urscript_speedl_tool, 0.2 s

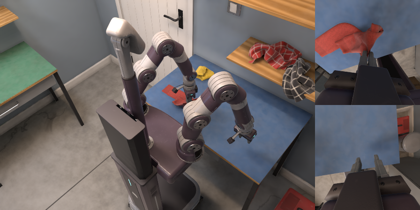R 340 1154 729, 22 95 21, 70 0 -72, 40. L 78 1188 1024, -2 100 0, 18 0 -98, 8. Base. Camera 2066, -7 76 65, 100 9 0

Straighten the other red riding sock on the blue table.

speedl(in_tool([0.000, 0.000, 0.000, 0.00, 0.00, 0.00]), a=5) # right
rq_move(147) # right
speedl(in_tool([0.004, 0.013, 0.021, -0.03, -0.03, 0.04]), a=5) # left
rq_move(234) # left
set_base([0.000, 0.000, 0.00])
